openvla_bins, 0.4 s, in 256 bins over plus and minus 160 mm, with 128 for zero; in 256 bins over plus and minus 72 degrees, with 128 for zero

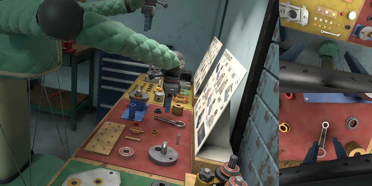R 120 64 1042, -11 93 35, -3 -36 93, 40. L 47 -367 1331, -11 93 35, -19 32 -93, 110. Base. Camera 475, 11 -93 -35

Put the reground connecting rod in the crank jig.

141 151 124 123 162 141 92 128 128 128 128 128 128 255 128 128 128
